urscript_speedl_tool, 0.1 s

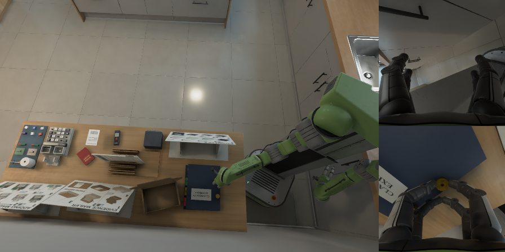R 200 1376 150, 0 100 -1, 68 0 73, 20, tips 19 -17 146, 18 19 147, -18 6 142, -18 -6 142. L 975 1500 221, 53 57 62, -32 82 -48, 126, tips 19 74 147, 18 -74 146, -18 -74 147, -18 74 147. Base. Camera 2199, 0 93 36, 100 0 0

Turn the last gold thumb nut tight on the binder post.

speedl(in_tool([0.006, -0.028, 0.000, 0.00, 0.04, 1.75]), a=5) # right
rq_move(245) # right
set_thumb([-0.005, -0.011, 0.001]) # right
set_index([0.000, 0.015, 0.005]) # right
set_middle([0.000, 0.011, 0.003]) # right
set_ring([0.000, -0.012, 0.003]) # right
speedl(in_tool([0.000, 0.000, 0.000, 0.00, 0.00, 0.00]), a=5) # left
rq_move(0) # left
set_thumb([0.000, 0.000, 0.000]) # left
set_index([0.000, 0.000, 0.000]) # left
set_middle([0.000, 0.000, 0.000]) # left
set_ring([0.000, 0.000, 0.000]) # left
set_base([0.000, 0.000, 0.00])
